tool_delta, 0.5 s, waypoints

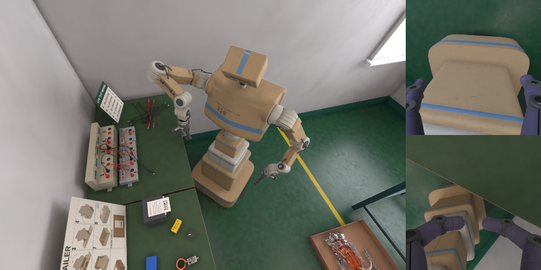R -96 975 725, 0 100 0, -66 0 75, 21, tips 0 -19 131, 0 18 131. L 485 1388 652, -12 96 24, -51 15 -84, 126, tips 0 75 146, 0 -74 147. Base. Camera 1890, 2 80 61, 100 -2 0

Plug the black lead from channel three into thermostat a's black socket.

R603530522502498566501t500499500i500500500 L500500500 B500500500
